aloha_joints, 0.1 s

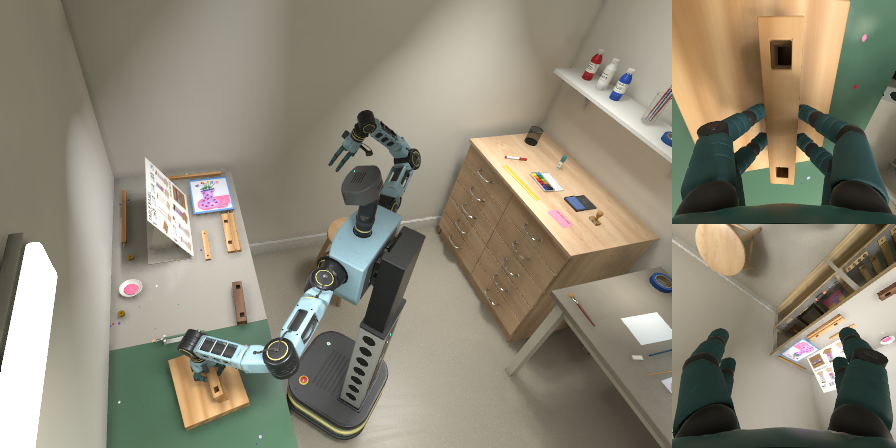R joints 169 82 -113 121 116 -115 -46, 321 -333 479, 35 0 -94, 0 100 0, 112, tips 19 -66 131, 19 66 131, -19 66 131, -19 -66 131. L joints 101 103 -118 94 -85 81 -134, 295 544 92, -11 -17 -98, -55 -81 20, 28, tips 19 20 130, 19 -24 132, -19 -24 132, -19 20 131. Torso joints 710. Base. Camera -297 1052 1589, 28 -65 -70, -86 -50 12
[1.765, 1.806, -2.053, 1.639, -1.489, 1.418, -2.347, 0.25, 0.019, 0.020, 0.130, 0.019, -0.024, 0.132, -0.019, -0.024, 0.132, -0.019, 0.020, 0.131, 2.942, 1.436, -1.964, 2.120, 2.032, -2.012, -0.805, 1.00, 0.019, -0.066, 0.131, 0.019, 0.066, 0.131, -0.019, 0.066, 0.131, -0.019, -0.066, 0.131, 0.710, 0.000, 0.000, 0.000]

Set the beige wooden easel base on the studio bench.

[1.765, 1.807, -2.050, 1.641, -1.492, 1.422, -2.345, 0.29, 0.019, 0.024, 0.130, 0.019, -0.027, 0.132, -0.019, -0.027, 0.132, -0.019, 0.024, 0.131, 2.942, 1.434, -1.964, 2.121, 2.032, -2.011, -0.804, 1.00, 0.019, -0.066, 0.131, 0.019, 0.066, 0.131, -0.019, 0.066, 0.131, -0.019, -0.066, 0.131, 0.710, 0.000, 0.000, 0.000]
